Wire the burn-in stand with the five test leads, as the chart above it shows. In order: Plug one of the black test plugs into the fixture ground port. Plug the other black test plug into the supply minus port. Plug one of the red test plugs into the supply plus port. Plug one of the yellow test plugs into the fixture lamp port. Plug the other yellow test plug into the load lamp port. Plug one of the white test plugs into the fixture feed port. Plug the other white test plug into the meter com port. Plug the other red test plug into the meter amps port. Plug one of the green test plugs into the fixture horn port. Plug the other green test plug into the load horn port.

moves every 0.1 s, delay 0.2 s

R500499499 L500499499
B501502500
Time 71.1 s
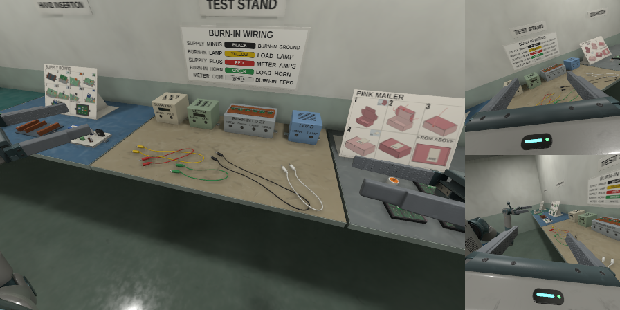C538 R557559309412507548547534581128e645623239 L404558358562507578577511437128e374632278 E515538

B503507500
B505515500
B508523500
B511531501
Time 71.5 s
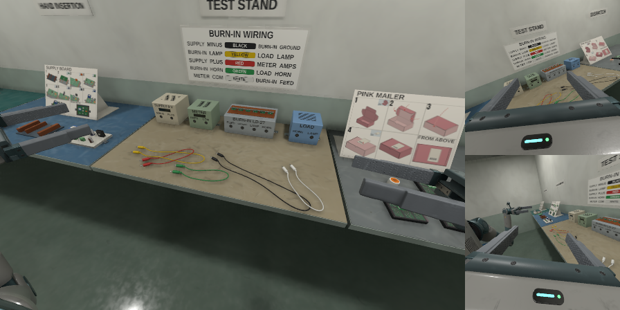C538 R557559310412507548547535581128e645623240 L404557359562507578577512437128e374632278 E515538

B514538501
B516544501
B518550501
B520555501
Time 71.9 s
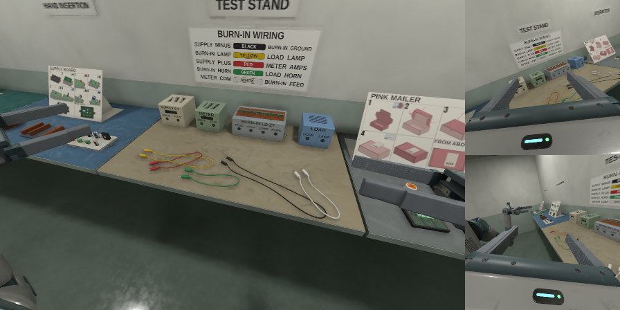C538 R557559310412507547547535581128e647623238 L404558359562507578577512438128e375632277 E515538

B522560501
L499500499 B524563501
B525567501
B525569501
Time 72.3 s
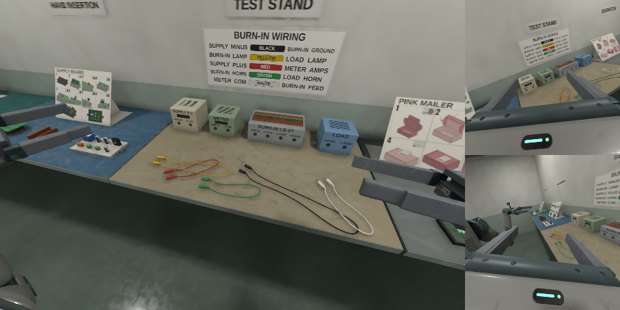C538 R557559310412507547547535581128e648623238 L404558359562507578577512438128e376632277 E515538

B525571501
B525571501
B526570501
B525569501
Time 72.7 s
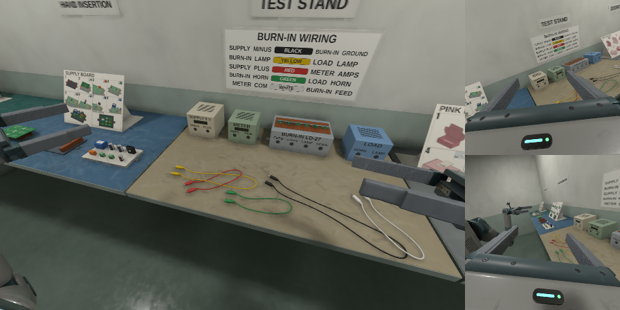C538 R557559309412507547547535581128e649623237 L404558358562507578577511437128e377632276 E515538

B525567501
B523564501
B522560502
B520555501
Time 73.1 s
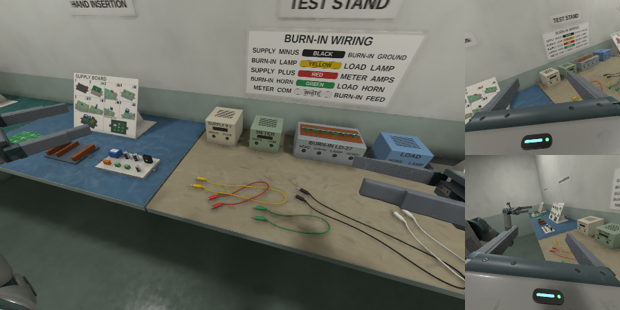C538 R557559309412507547547535581128e648623237 L404558358562507578577511437128e377632276 E515538

B519550501
B516544501
B514538501
B511531500
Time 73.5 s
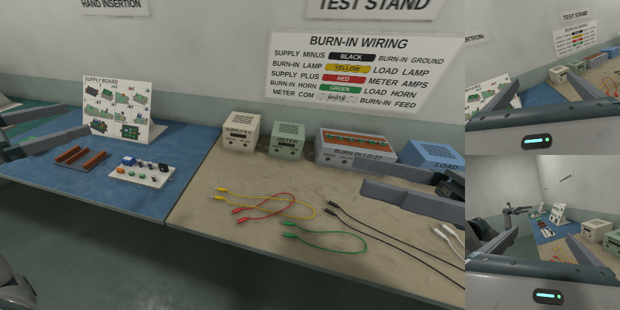C538 R557559309412507547547535581128e648623237 L404558358562507578577511437128e376632277 E515538

B508523500
B505515500
B503508500
hold
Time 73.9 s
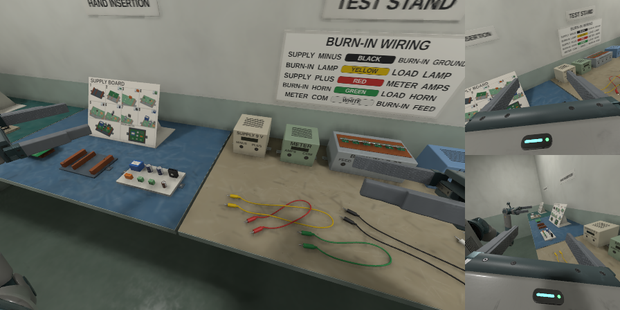C538 R557559309412507547547535581128e647623238 L404558358562507578577511437128e375632277 E515538

hold
hold
hold
hold
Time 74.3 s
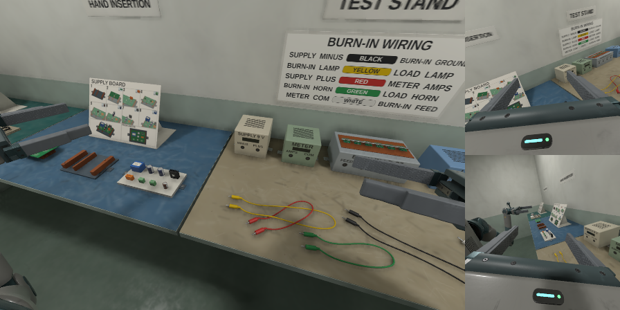C538 R557559309412507548547535581128e645623239 L404558358562507578577512437128e374632278 E515538

E488501
E461502
E427504
E397505
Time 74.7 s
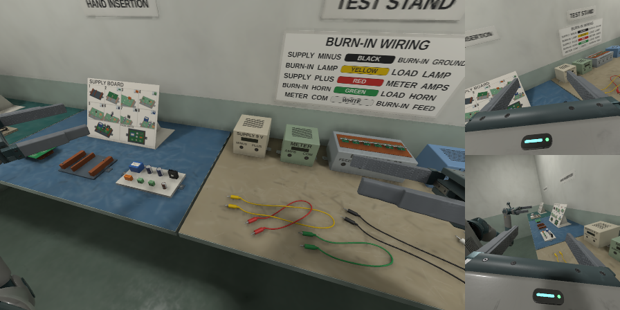C538 R555559310411507546545535582128e645623242 L401558356561507579578511439128e373632276 E514538

E385506
E392505
E420504
hold
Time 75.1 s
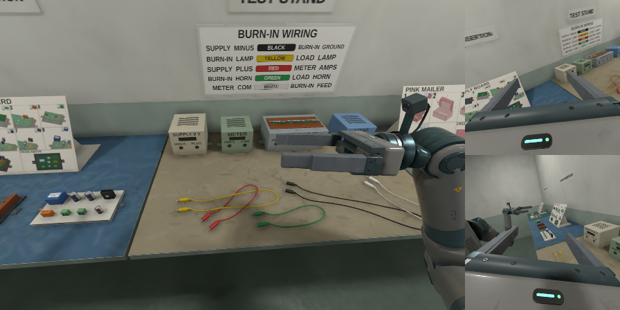C540 R519558324401507508510535593128e629623297 L360557307525507597596511474128e365632221 E491540

hold
hold
hold
hold
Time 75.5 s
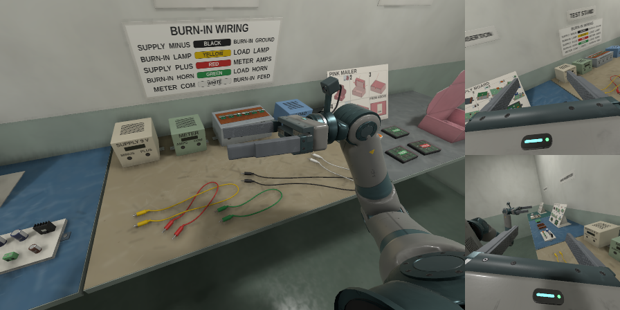C540 R499558326401507486490535593128e612623322 L347557275504507600599511495128e370631192 E478540

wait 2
R504507506499500498460
R507515514498501495460
R511524523498501492460
R514531529498502489460
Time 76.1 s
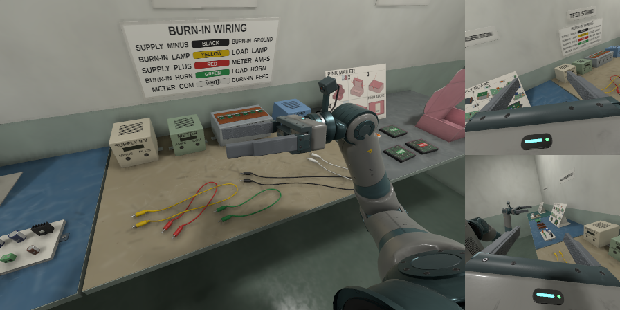C540 R499559327401508486490535593102e611623322 L347557274504507600599511496128e370631192 E478540

R517538535498501486460
R519544540499501483481
R521549545501501481500
R523552547504501480500
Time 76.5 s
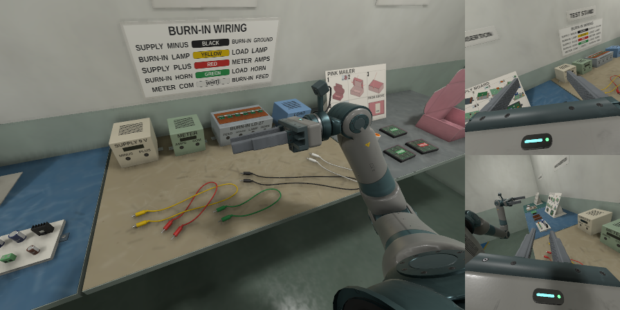C540 R503569336403520487495538592029e616621320 L347557274504507600599511496128e370631192 E478540

R524553549506500479500
R525553549509500478500
R525552549511499478500
R525552549514499479500e499486512
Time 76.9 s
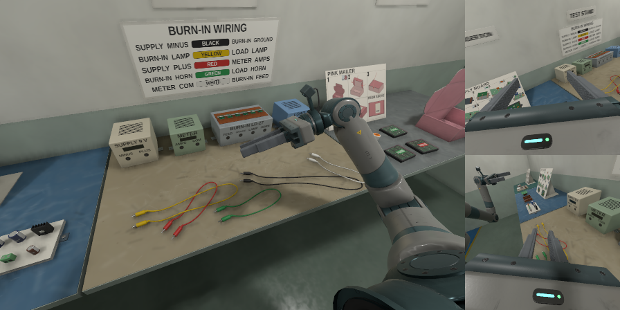C540 R510586352409541488503535594029e621616320 L346557274504507600599511496128e370631192 E478540

R524550548516498481500
R522547546517498483500
R520544540517498485500
R517542534515498488500
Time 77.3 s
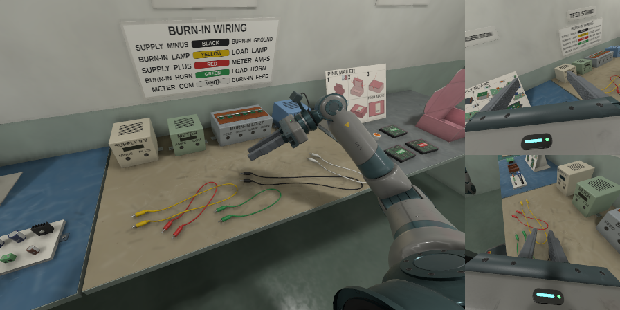C540 R518603368421561494507519598029e621611324 L347557274504507600599511496128e370631192 E478540

R512539524512498492500
R508535515508499495500
R504527507
R502520502
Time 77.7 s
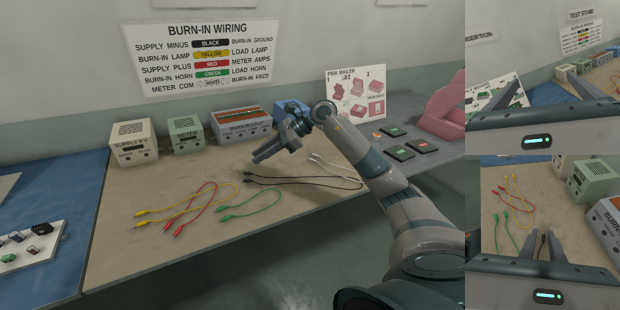C540 R523617379429571502506503600029e621610324 L347557274504507600599511496128e370631192 E478540

R501511500
hold
hold
hold
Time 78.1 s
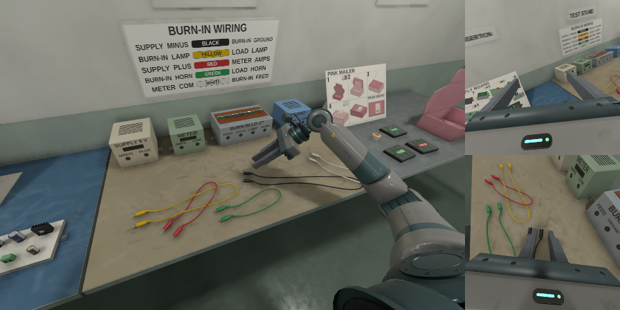C540 R523624380430572504506500600029e622613322 L347557274504507600599511496128e370631192 E478540

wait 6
R501498499
hold
hold
R494507499
R488516500500499500500
R483526500
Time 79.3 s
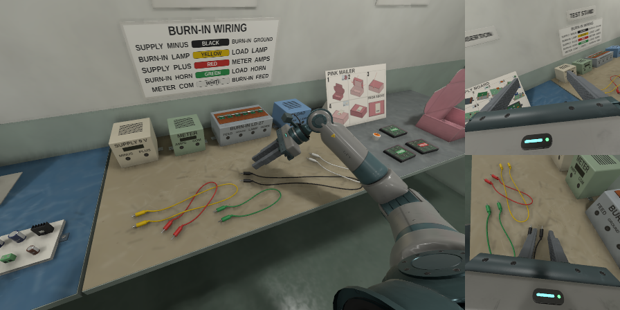C540 R523624380431572504506500600029e622613321 L347557274504507600599511496128e370631192 E478540

R483529500
R488527499
R494521499
R498513499
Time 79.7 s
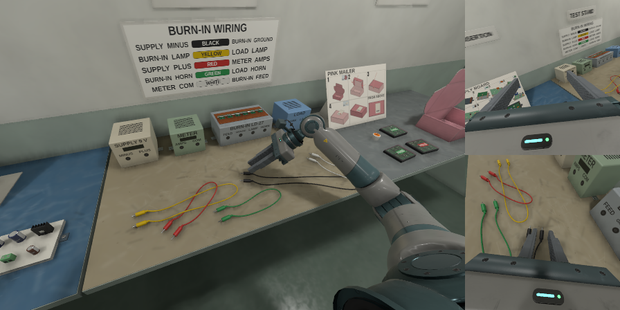C540 R519630380431572503505500600029e619617321 L347557274504507600599511496128e370631192 E478540

hold
hold
hold
R501500499500500500471
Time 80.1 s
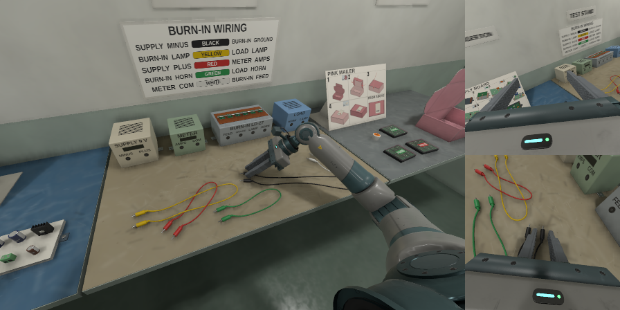C540 R517636380431572503505500600029e617619320 L347557274504507600599511496128e370631192 E478540

hold
hold
hold
hold
